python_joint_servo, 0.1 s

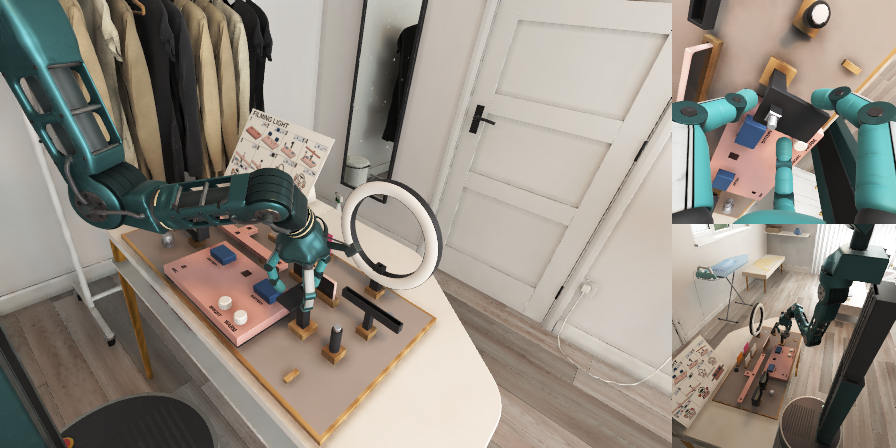R joints 54 9 99 34 -83 127, 363 -279 133, 3 0 -100, -100 -5 -3, 60, tips 0 -37 152, 33 19 152, -34 19 152. Torso joints 811. Base. Camera 9 -659 595, 65 57 -51, 70 -70 11
arm.servo_j([0.945, 0.160, 1.725, 0.599, -1.453, 2.208])
arm.gripper.move(0.060)
arm.move_thumb(0.000, -0.037, 0.152)
arm.move_index(0.033, 0.019, 0.152)
arm.move_middle(-0.034, 0.019, 0.152)
torso.move(0.811)
base.move(0.000, 0.000, 0.000)

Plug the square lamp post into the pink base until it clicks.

arm.servo_j([0.945, 0.157, 1.713, 0.601, -1.439, 2.198])
arm.gripper.move(0.052)
arm.move_thumb(0.000, -0.032, 0.152)
arm.move_index(0.029, 0.017, 0.152)
arm.move_middle(-0.031, 0.018, 0.152)
